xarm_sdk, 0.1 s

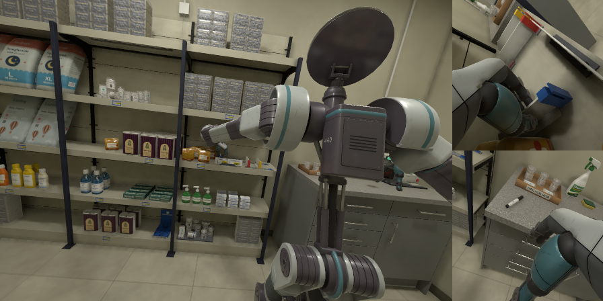R 334 -521 158, -4 14 -99, 100 2 -4, 119, tips 21 -14 152, 30 130 154, 6 130 155. L 903 468 48, 34 5 -94, -9 100 2, 16, tips 22 -40 154, 30 -76 155, 5 -76 155. Base. Camera -584 347 403, 98 5 -20, 8 -99 12
right.set_servo_cartesian([333.7, -520.7, 157.8, -177.6, -8.3, 90.5])
right.set_gripper_position(850)
right.move_thumb(21.3, -13.6, 151.9)
right.move_index(29.9, 129.6, 153.6)
right.move_middle(5.8, 130.3, 154.5)
left.set_servo_cartesian([902.9, 468.3, 47.9, 178.9, 20.0, -175.4])
left.set_gripper_position(112)
left.move_thumb(21.8, -40.3, 153.6)
left.move_index(29.6, -76.4, 154.7)
left.move_middle(5.5, -76.4, 154.9)
base.move(0.0, 0.0, 0.0)

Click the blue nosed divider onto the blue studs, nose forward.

right.set_servo_cartesian([333.7, -520.9, 157.6, -177.6, -8.3, 90.5])
right.move_thumb(21.2, -13.5, 151.9)
right.move_index(30.0, 129.5, 153.6)
right.move_middle(5.7, 130.2, 154.5)
left.set_servo_cartesian([901.9, 468.1, 44.9, 178.8, 20.0, -175.4])
left.set_gripper_position(48)
left.move_thumb(21.8, -45.3, 153.6)
left.move_index(29.6, -70.4, 154.8)
left.move_middle(5.5, -70.4, 154.9)
base.move(0.0, -0.1, 0.0)
